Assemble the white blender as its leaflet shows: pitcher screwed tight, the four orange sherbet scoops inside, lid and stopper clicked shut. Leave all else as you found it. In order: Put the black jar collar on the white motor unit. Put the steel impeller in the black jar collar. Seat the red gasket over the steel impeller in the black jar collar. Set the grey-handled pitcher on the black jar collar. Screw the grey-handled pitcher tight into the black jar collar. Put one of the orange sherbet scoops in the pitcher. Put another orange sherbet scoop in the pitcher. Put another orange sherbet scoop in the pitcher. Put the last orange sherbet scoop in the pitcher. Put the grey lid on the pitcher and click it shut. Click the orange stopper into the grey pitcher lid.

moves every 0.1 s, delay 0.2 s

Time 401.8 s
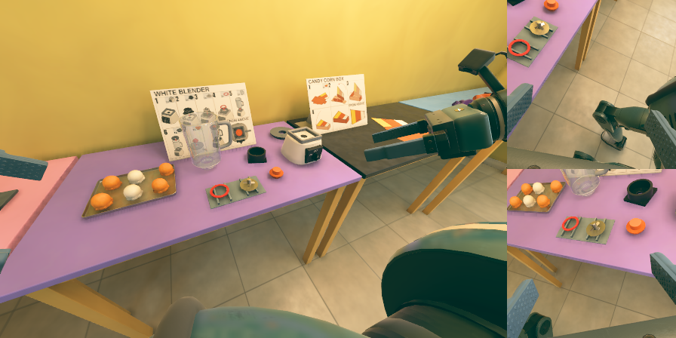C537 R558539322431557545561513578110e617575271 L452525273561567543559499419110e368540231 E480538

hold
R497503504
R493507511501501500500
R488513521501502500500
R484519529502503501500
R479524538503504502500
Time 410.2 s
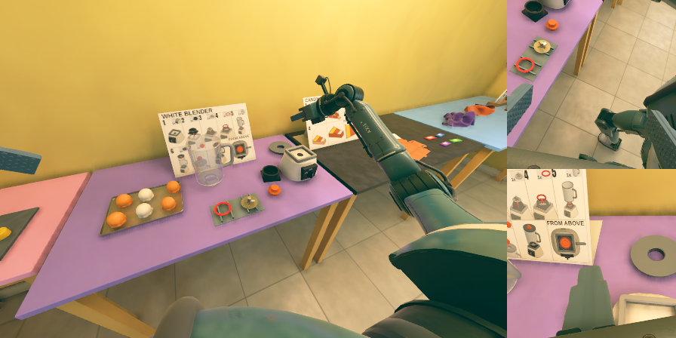C537 R539559412445554564576500565000e590564314 L452523273561567543559499419110e368538233 E480538

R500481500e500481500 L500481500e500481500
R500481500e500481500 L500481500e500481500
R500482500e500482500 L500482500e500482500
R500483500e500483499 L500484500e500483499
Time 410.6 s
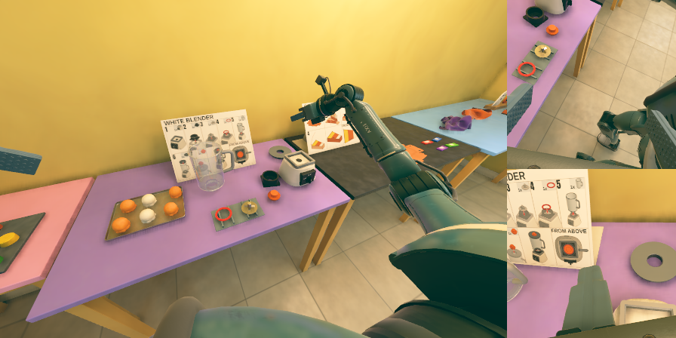C537 R539559413445554564576500565000e590564314 L452523273561567543559499419110e368538232 E480538

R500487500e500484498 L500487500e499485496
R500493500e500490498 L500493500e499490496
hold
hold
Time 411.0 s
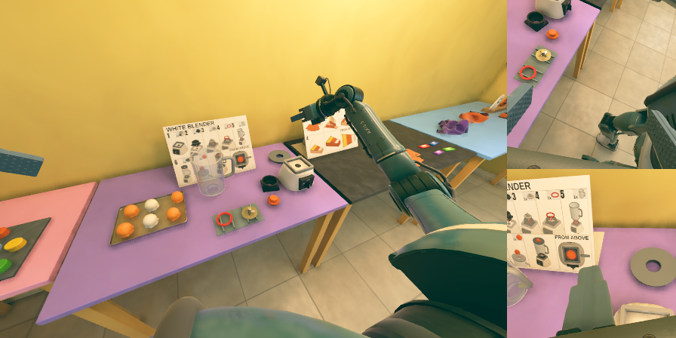C537 R539560413445554564576500565000e590565314 L452525273561567543559499419110e368540231 E480538

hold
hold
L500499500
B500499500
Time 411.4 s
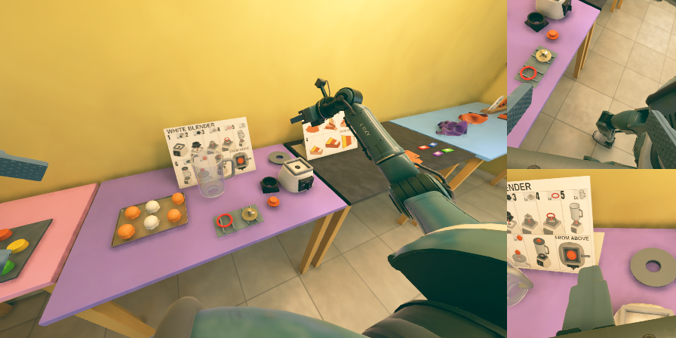C537 R539561413445554564576500565000e590566314 L452525273561567543559499419110e368541231 E480538

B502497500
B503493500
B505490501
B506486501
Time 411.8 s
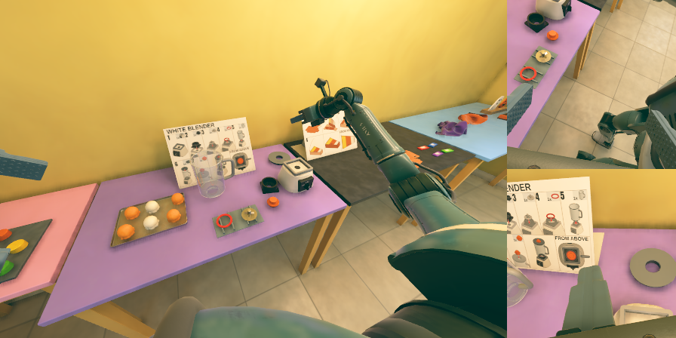C537 R539561413445554564576500565000e590566314 L452525273561567543559499419110e368541231 E480538

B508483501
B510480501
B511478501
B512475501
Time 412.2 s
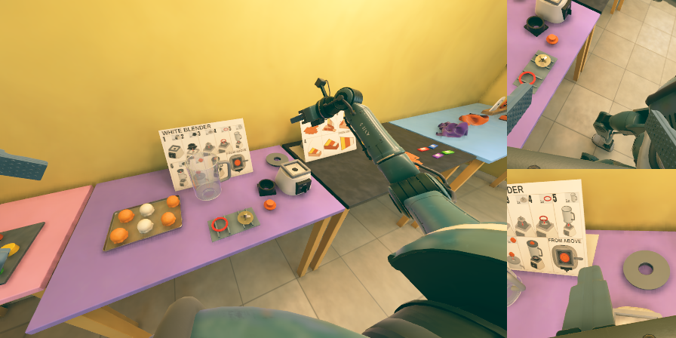C537 R539561413445554564576500565000e590566314 L452525273561567543559499419110e368540231 E480538

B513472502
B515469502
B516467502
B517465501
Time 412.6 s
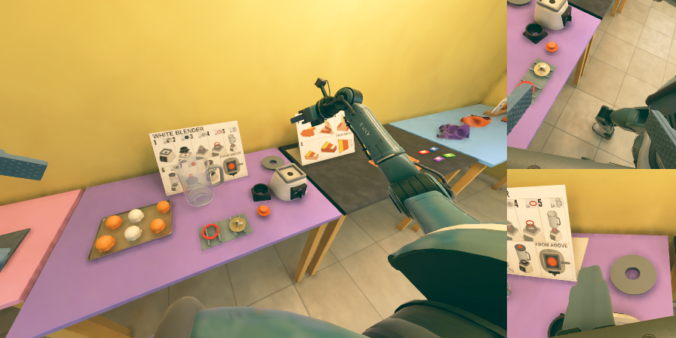C537 R539561413445554564576500565000e590566314 L452525273561567543559499419110e368541231 E480538

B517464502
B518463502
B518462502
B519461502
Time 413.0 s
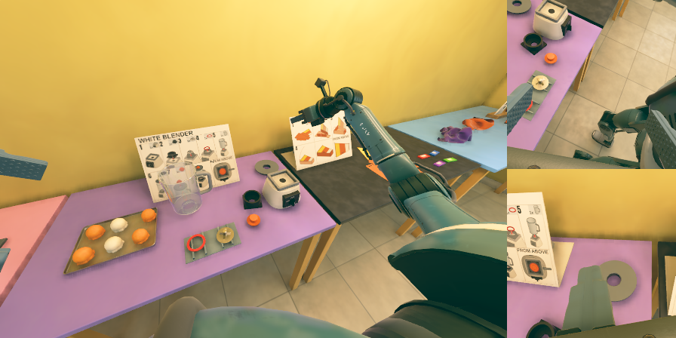C537 R539561413445554564576500565000e590566314 L452525273561567543559499419110e368540231 E480538

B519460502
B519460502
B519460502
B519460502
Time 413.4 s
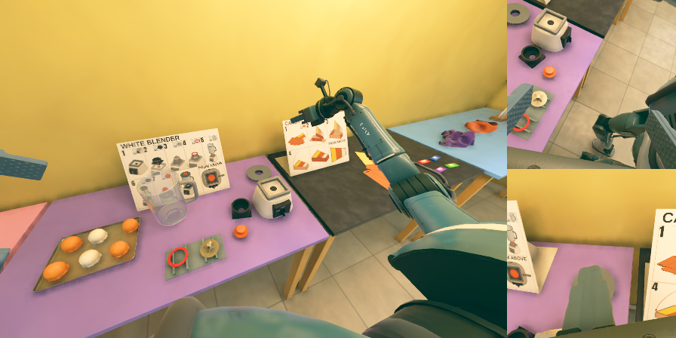C537 R539561413445554564576500565000e590566314 L452525273561567543559499419110e368540231 E480538

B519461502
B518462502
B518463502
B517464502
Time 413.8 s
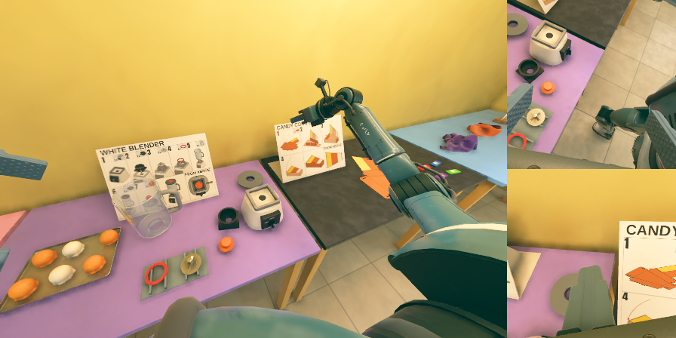C537 R539561413445554564576500565000e590566314 L452525273561567543559499419110e368540231 E480538

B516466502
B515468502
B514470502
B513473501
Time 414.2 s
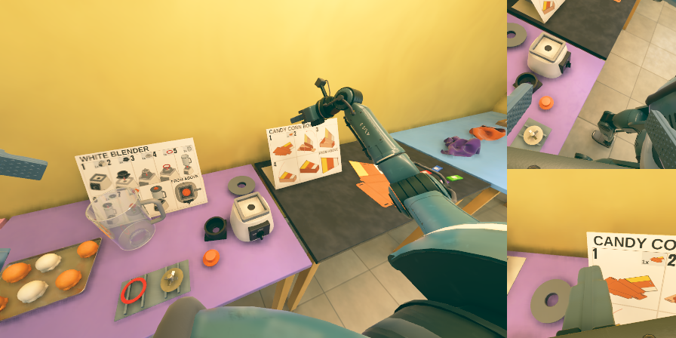C537 R539561413445554564576500565000e590566314 L452525273561567543559499419110e368540231 E480538

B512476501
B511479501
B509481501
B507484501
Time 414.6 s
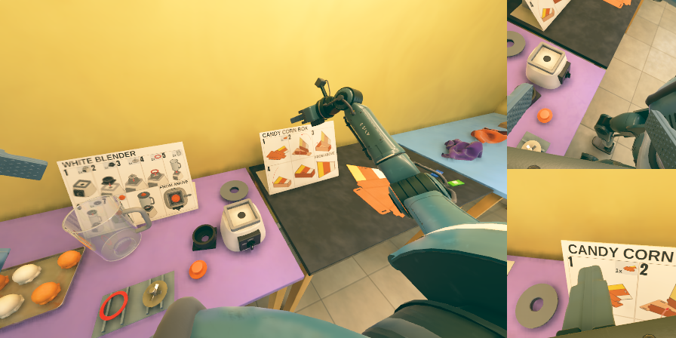C537 R539561413445554564576500565000e590566314 L452525273561567543559499419110e368540231 E480538

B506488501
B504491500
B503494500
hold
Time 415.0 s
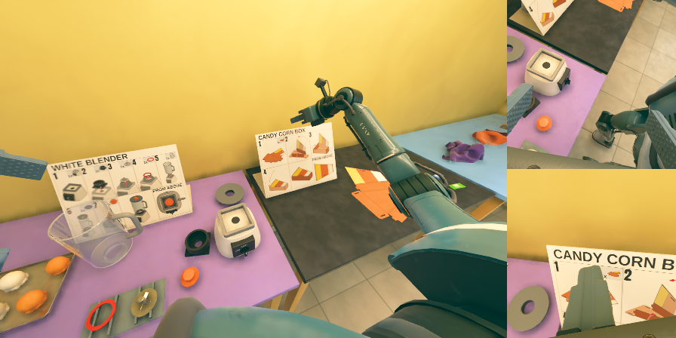C537 R539561413445554564576500565000e590566313 L452525273561567543559499419110e368540231 E480538

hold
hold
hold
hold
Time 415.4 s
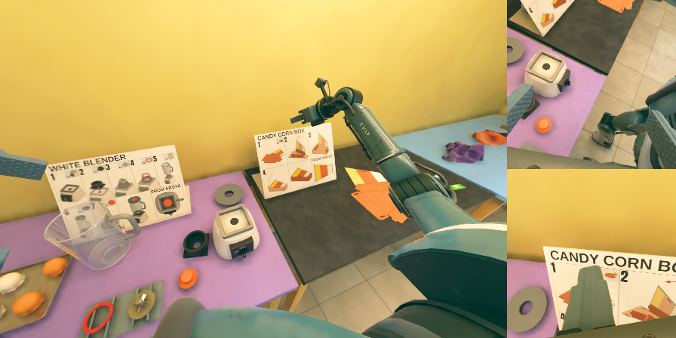C537 R539561413445554564576500565000e590566314 L452525273561567543559499419110e368540231 E480538

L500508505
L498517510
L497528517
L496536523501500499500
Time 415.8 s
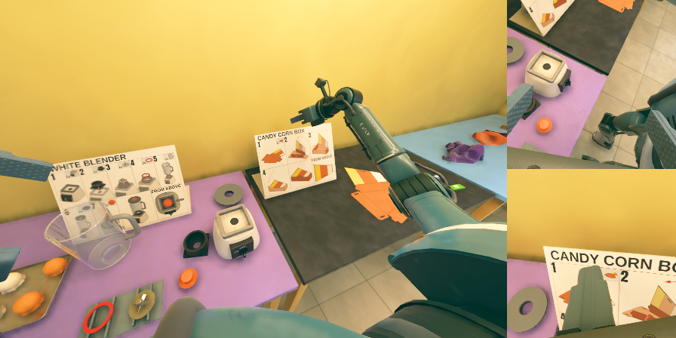C537 R539561413445554564576500565000e590566314 L452528276561567543559499419110e368543230 E480538

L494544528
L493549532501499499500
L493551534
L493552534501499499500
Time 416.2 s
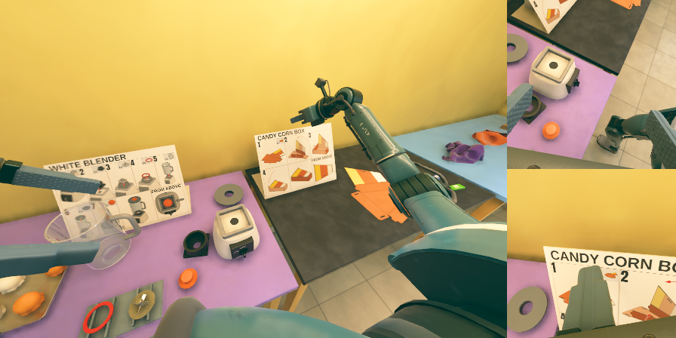C537 R539561413445554564576500565000e590566314 L450546287562566543559498419110e368553225 E480538

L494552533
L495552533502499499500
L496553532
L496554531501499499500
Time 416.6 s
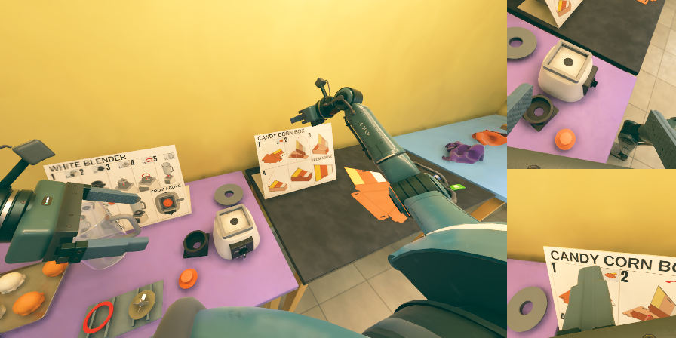C537 R539561413445554564576500565000e590566314 L447568301562564545559499419110e371564223 E480538

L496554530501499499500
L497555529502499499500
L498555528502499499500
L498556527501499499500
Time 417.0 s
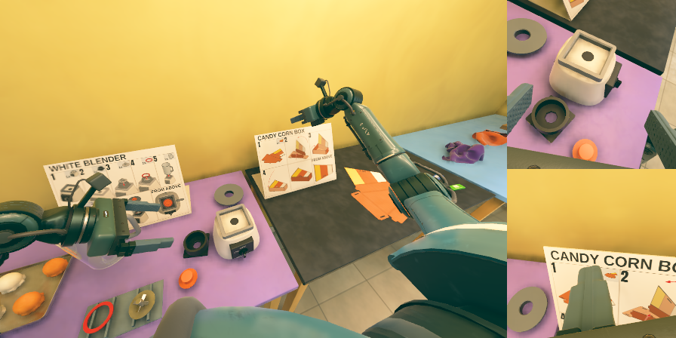C537 R539561413445554564576500565000e590566314 L446591314563562546560499420110e376575224 E480538

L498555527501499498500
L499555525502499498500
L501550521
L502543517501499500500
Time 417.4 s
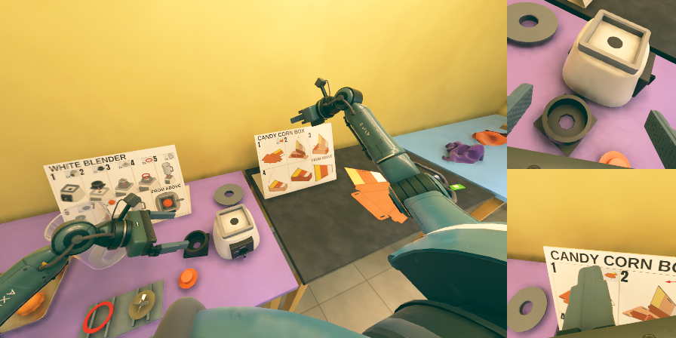C537 R539561413445554564576500565000e590566314 L445614325564560548560499420110e384586228 E480538

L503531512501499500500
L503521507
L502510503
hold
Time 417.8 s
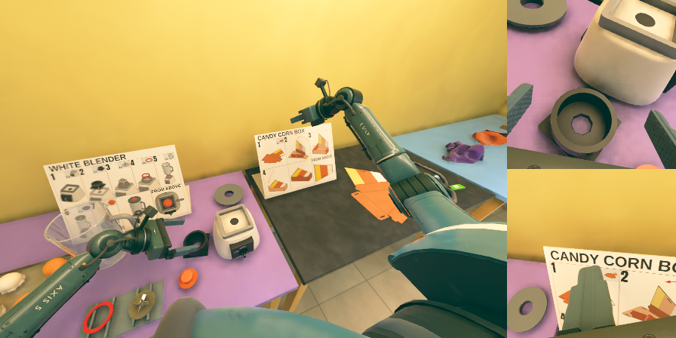C537 R539561413445554564576500565000e590566314 L446629331564559549561500421110e390592231 E480538

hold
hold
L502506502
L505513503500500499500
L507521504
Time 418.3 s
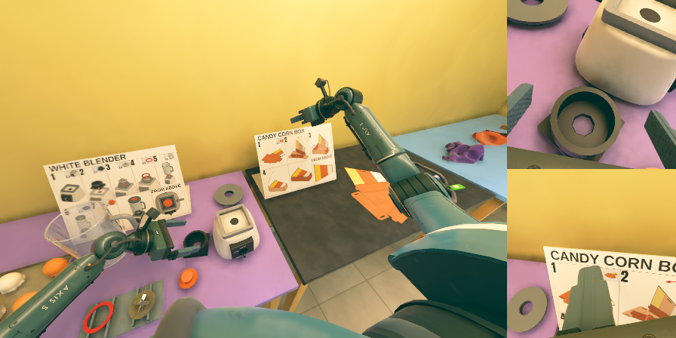C537 R539561413445554564576500565000e590566314 L447630331564559549561500421110e390592232 E480538

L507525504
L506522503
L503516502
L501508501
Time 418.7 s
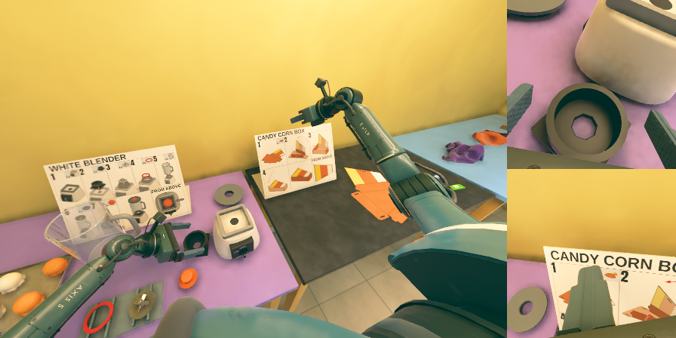C537 R539561413445554564576500565000e590566314 L449639332565558549561499421110e395596233 E480538

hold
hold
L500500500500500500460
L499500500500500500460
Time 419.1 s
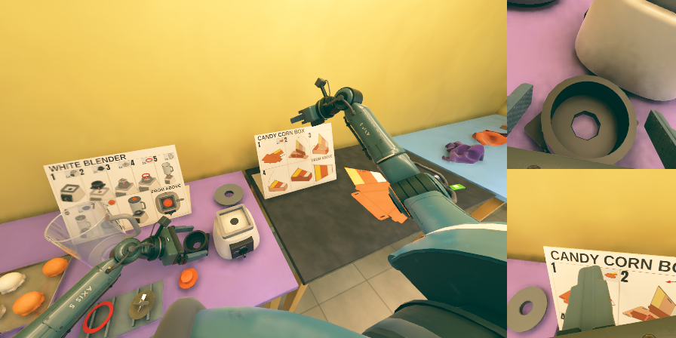C537 R539561413445554564576500565000e590566314 L450642333564558549561500421110e396597234 E480538

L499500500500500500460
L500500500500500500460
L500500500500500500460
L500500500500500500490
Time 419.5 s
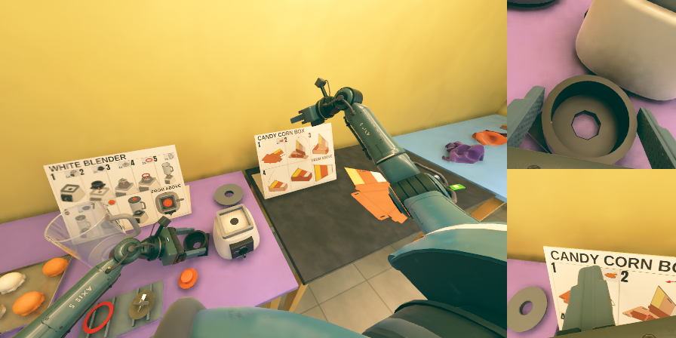C537 R539561413445554564576500565000e590566314 L450642333564558549561500421083e396597234 E480538

L500498500500500500490
L500491500500499500490
L499481500
L498468498500497500500
L497458494500496500500
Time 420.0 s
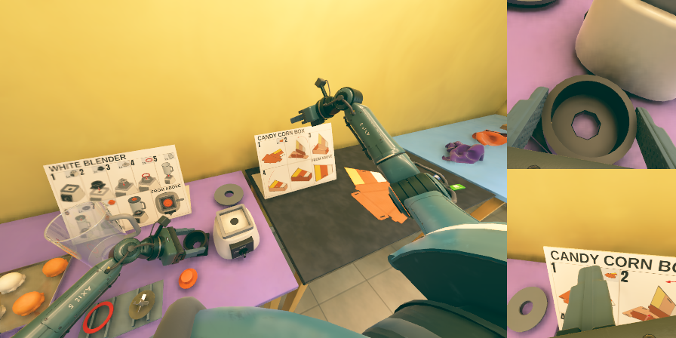C537 R539561413445554564576500565000e590566314 L450639333564558550562500421082e394595233 E480538

L501450491500494500500
L506446490500493500500
L516450492500493500500
L525459494500493500500
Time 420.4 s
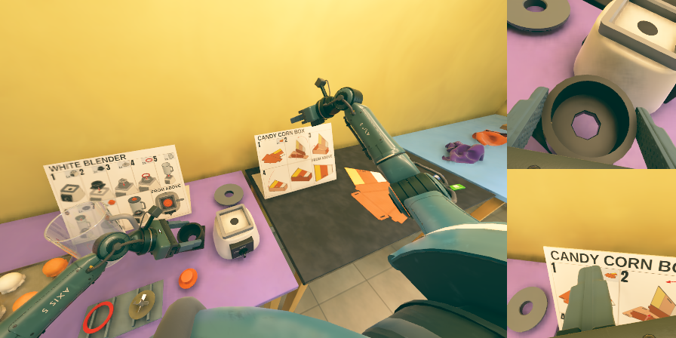C537 R539561413445554564576500565000e590566314 L450621330560559554567500426082e387589230 E480538

L536469498500492500500
L543479502500492500500
L543492505500493499500
L536502507500494499500
